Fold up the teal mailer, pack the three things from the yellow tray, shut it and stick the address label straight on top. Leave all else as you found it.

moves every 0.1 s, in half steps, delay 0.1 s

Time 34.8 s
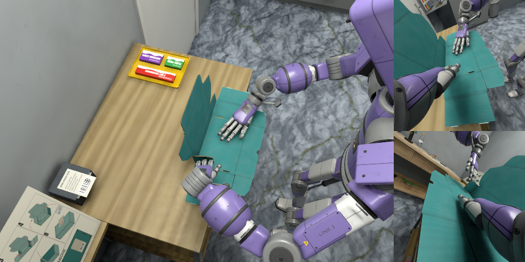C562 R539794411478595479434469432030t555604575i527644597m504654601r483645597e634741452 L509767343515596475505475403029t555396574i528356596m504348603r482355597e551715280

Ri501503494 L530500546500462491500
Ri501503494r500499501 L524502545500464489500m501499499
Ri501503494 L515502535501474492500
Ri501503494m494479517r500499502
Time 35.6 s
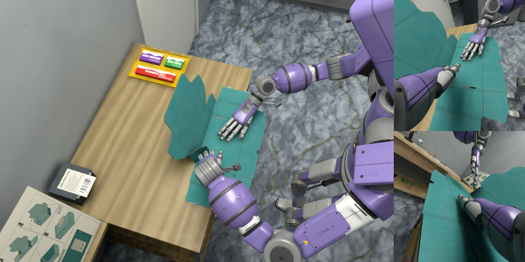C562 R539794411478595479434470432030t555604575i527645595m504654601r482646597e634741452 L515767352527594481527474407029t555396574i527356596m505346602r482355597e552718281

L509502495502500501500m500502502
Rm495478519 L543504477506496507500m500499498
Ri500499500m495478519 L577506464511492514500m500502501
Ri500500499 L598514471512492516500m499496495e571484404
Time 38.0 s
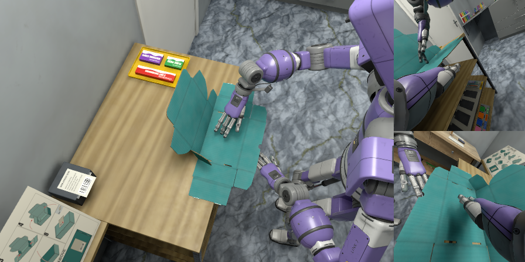C562 R533776419512598515447519417019t555604575i527644597m502633619r482645597e608730456 L566803363492599515545517412027t555396574i527356596m504350606r482355597e597736266

R467518520508474492500m502517486
R483526510504486495500m502514488
R496528505m501507493
R502532501m500505495
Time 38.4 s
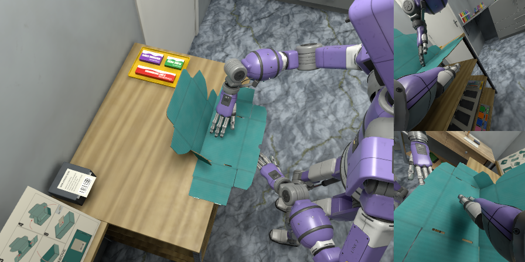C562 R529779421513597518455522413029t555604575i527644597m505652604r482645597e602728454 L566803364492599515545517412027t555396574i527356596m504350606r482355597e597736266

R504534500m500503496
hold
hold
Rm499496506r500498502
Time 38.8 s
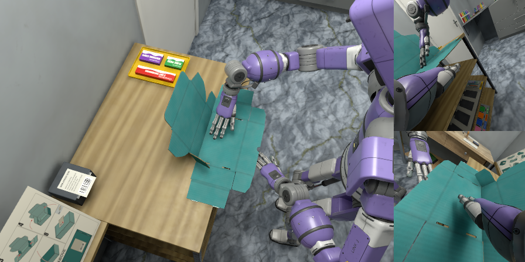C562 R529782421511598516455519413032t555604575i527644596m505659594r482646596e603730453 L566803364492599515545517412027t555396574i527356596m504350606r482355597e598736266

Rm499494507
Rr500497503
Ri500499501m499495506r501497503
Rm499492510 L498498499
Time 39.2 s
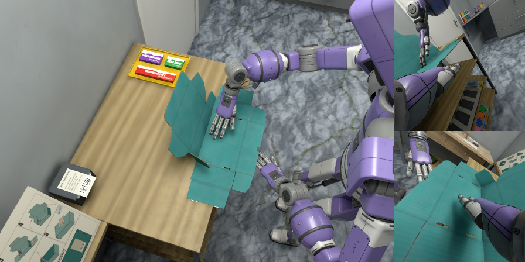C562 R529782421511598516455519413032t555604575i527644597m505658595r482646596e603730453 L566803363492599515545517412027t555396574i527356596m504350606r482355597e598736266

R504514500m499492511r501497503
Rm499491511r501497504 L498500499
Rm499490511
Rm499492510r501497504
Rm499490512r501498503
Rm499489513
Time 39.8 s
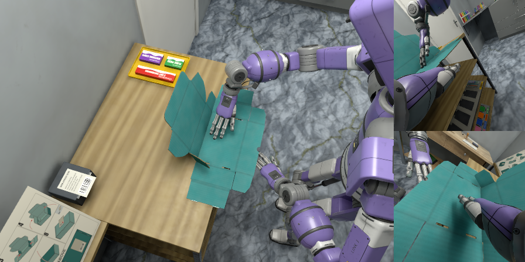C562 R529781421510598515454518413031t555604575i527643597m505657597r482644598e603730454 L566803363492599515545517412027t555396574i527356596m504350606r482355597e597736266

Rm499489512
Rm499489513r500499501
R505518502m499488513
Rm499487514
hold
Rm499486515
Rm499485515 L501488507
Rm499484516 L505472518500498500500
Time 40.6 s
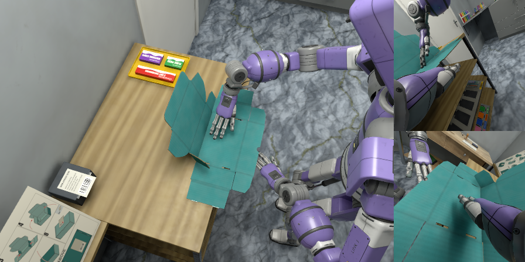C562 R529781421510598515454517413031t555604575i527643597m505657598r482644598e603730453 L566802364492599515545517412027t555396574i527356596m504350606r482355597e597736266

Rm499483517 L507458518
L506450511
Rm499483517r501500500 L500446504500498500500
Rm499482517 L495446502r500498498
